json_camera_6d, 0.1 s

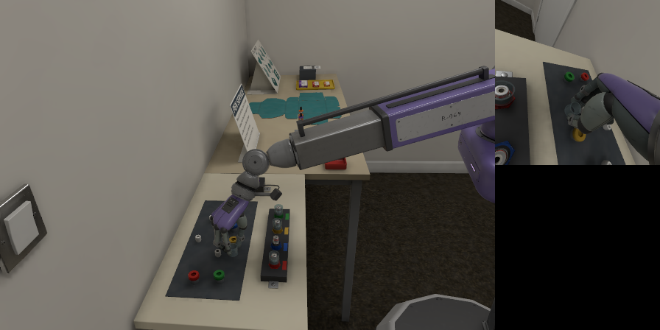R -40 214 975, 6 89 46, -76 34 -56, 19, tips 15 30 122, 24 64 123, 6 62 123, -8 29 70, -16 30 60. Base. Camera 671, -6 -89 -46
{"arm": {"position": [-0.040, 0.214, 0.975], "rotation": [0.648, 0.317, -0.692, -0.759, 0.340, -0.555], "gripper": 0.019, "thumb": [0.015, 0.030, 0.122], "index": [0.024, 0.064, 0.123], "middle": [0.006, 0.062, 0.123], "ring": [-0.008, 0.029, 0.070], "little": [-0.016, 0.030, 0.060]}, "base": [0.000, 0.000, 0.000]}

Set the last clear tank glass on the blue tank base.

{"arm": {"position": [0.000, 0.182, 0.966], "rotation": [0.649, 0.316, -0.692, -0.759, 0.340, -0.555], "gripper": 0.004, "thumb": [0.015, 0.042, 0.119], "index": [0.023, 0.060, 0.122], "middle": [0.006, 0.056, 0.120], "ring": [-0.008, 0.028, 0.067], "little": [-0.016, 0.031, 0.059]}, "base": [0.000, 0.000, 0.000]}
